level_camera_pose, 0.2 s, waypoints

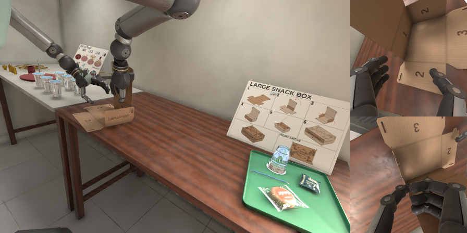R -217 278 790, -7 96 28, -52 -28 81, 0, tips 0 1 145, 23 11 108, 0 11 108, -23 11 108. L -379 328 961, 76 63 -16, -54 49 -68, 91, tips 0 56 145, 23 -53 147, 0 -52 147, -23 -52 147. Base. Camera 400, 5 38 92, 99 -13 0
R446569447493596528448472581000t500500500i500500500m500500500r500500500 L405582490576563484446549432091t500500500i500500500m500500500r500500500 B500500500

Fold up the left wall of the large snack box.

R441570453495598519437482576000 L402581491570570487437553443090t500498500
